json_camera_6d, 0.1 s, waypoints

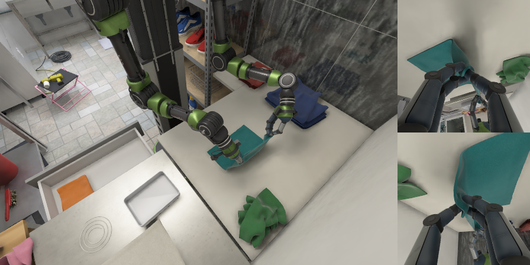R 173 106 818, 45 38 81, -41 -72 56, 0, tips 0 -5 145, 12 5 147, -12 5 147. L 342 0 886, -29 76 58, 24 65 -72, 0, tips 0 7 145, 12 -6 147, -12 3 144. Base. Camera 1710, -2 -57 -82
{"right": {"position": [0.173, 0.106, 0.818], "rotation": [-0.793, 0.585, 0.171, -0.408, -0.718, 0.564], "gripper": 0.000, "thumb": [0.000, -0.005, 0.145], "index": [0.012, 0.005, 0.147], "middle": [-0.012, 0.005, 0.147]}, "left": {"position": [0.342, 0.000, 0.886], "rotation": [0.928, 0.071, 0.367, 0.237, 0.647, -0.725], "gripper": 0.000, "thumb": [0.000, 0.007, 0.145], "index": [0.012, -0.006, 0.147], "middle": [-0.012, 0.003, 0.144]}, "base": [0.000, 0.000, 0.000]}

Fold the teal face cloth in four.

{"right": {"position": [0.166, 0.099, 0.822], "rotation": [-0.774, 0.618, 0.137, -0.432, -0.674, 0.599], "gripper": 0.000, "thumb": [0.000, 0.020, 0.129], "index": [0.012, -0.017, 0.135], "middle": [-0.012, -0.017, 0.136]}, "left": {"position": [0.333, -0.009, 0.891], "rotation": [0.926, 0.075, 0.371, 0.237, 0.650, -0.722], "gripper": 0.000, "thumb": [0.000, -0.018, 0.130], "index": [0.012, 0.017, 0.135], "middle": [-0.012, 0.016, 0.135]}, "base": [0.000, 0.000, 0.000]}
